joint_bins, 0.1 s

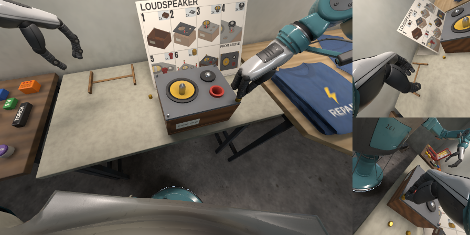R joints 108 52 -85 105 125 -76 -59, 460 -164 143, 1 1 -100, -34 94 1, 0, tips 15 42 124, 18 51 125, 7 44 67. L joints 100 79 -59 122 89 -79 24, 484 320 214, 0 -1 -100, -94 34 0, 35, tips 15 -22 125, 21 -72 125, 4 -72 125. Torso joints 169. Base. Camera 197 6 425, 51 4 -86, 8 -100 0

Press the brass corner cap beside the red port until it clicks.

128 128 128 128 128 128 128 0 128 128 128 128 128 128 128 128 127 128 128 128 128 128 128 128 94 128 128 128 128 128 128 128 128 128 128 128 128 128
